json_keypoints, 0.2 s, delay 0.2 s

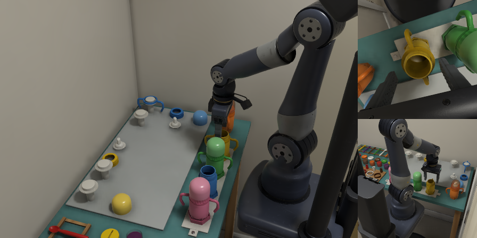R 304 -69 117, 0 0 -100, -13 99 0, 72. Base. Camera -20 899 883, 37 -73 -58, -90 -44 -1
{"arm": {"points": [303.6, -68.8, 237.0, 309.9, -114.8, 117.1, 298.3, -23.4, 116.9]}, "base": [0.0, 0.0, 0.000]}

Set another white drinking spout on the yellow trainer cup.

{"arm": {"points": [369.4, -93.3, 242.5, 365.8, -118.8, 122.6, 374.0, -68.6, 122.5]}, "base": [0.0, 0.2, 0.000]}
